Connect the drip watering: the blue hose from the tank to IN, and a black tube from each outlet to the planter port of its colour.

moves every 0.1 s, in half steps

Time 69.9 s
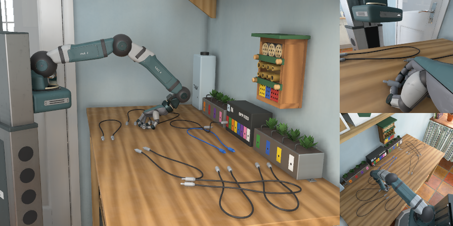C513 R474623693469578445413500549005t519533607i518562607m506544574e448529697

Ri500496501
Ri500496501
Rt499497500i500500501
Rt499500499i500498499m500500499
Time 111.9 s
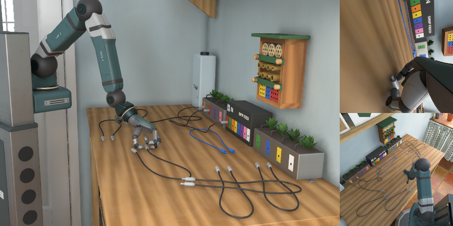C513 R481622617507584446599500513010t517529606i518565607m506543574e423493652

hold
R498502501t500504501i500496501
hold
hold
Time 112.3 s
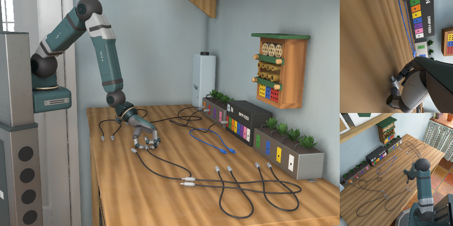C513 R481622617508584446599500513006t517532607i518562608m506543574e423493652

Rt501503500i501495500
Ri501495500
Ri501495500
Rt500498500i500499500
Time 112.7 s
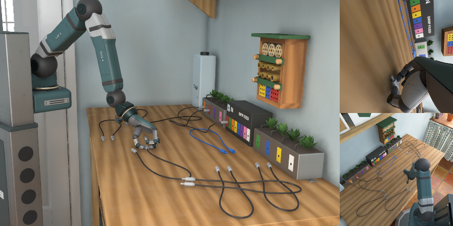C513 R481622617508584446599499513003t517534607i519559608m506543574e423493652

Rt500500499i500498499m500500499
R499504498501500502500m500500497
R499504498510510500500t500503499i500497499
R499504498522520499500t501503499m500500497
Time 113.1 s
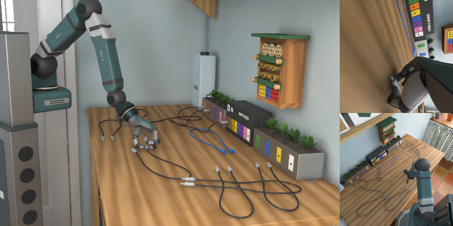C513 R481622617505586450600499509003t517533606i518559607m506543571e423492652

R499504498533532498500m500500497
R500504500540542498500m500500497
R500506500543548494500m500500497
R500506500543550491500m500500497
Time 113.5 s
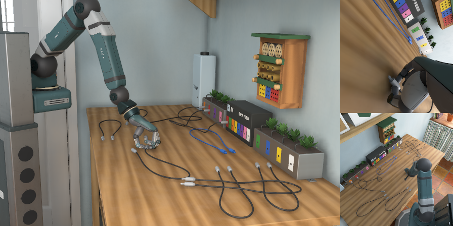C513 R480623618497597476598497479002t517534606i518558607m506543568e422491651

R498504501541552488500
R498504501538554485500
R499504498536554479500
R499504498534554476500
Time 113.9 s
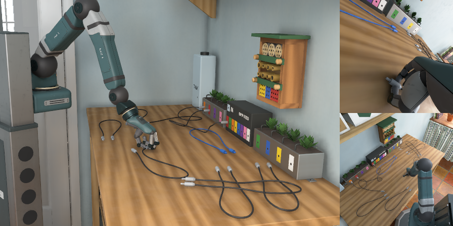C513 R481623619506600502582497443002t517534606i518558607m506543566e421491650

R498504501532552472500
R497504502529550469500
R497504502528550463500
R498506501527548459500
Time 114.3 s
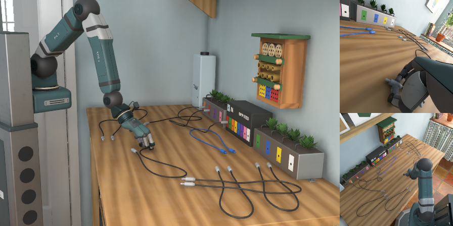C513 R481623620533593516556495417001t517535605i518558608m506543566e421493648

R500506503523544454500
R500506503521538450500
R500506503520534449500
R498506501517528451500
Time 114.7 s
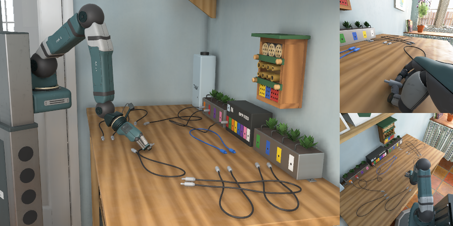C513 R483623621566573516531494405001t518535605i518559608m506543566e426500645

R498506501514520458500
R500506500509514469500t500500501i501496498m500501500
R500506500506508481500t500502500
hold
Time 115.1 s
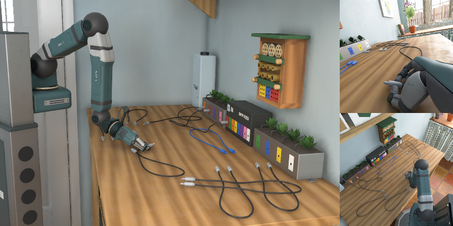C513 R483622621580559514521495402002t518534606i519558608m506544566e430507643

hold
Rt500503499i501495498
Rt500506497i501493496
Rt501510496i502490495m500500499
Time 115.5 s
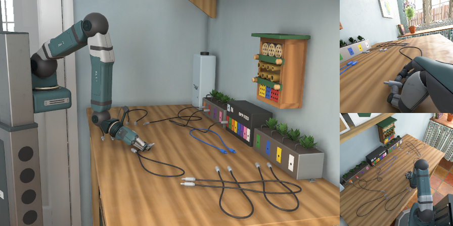C513 R483622621580559514521494402002t518534606i519558608m506544566e430508642

R500502500m500500498
R504482502503500500500
R511458509503498500500t501510495i501490495
R530444525510496503500t501508496i500492496m500501499
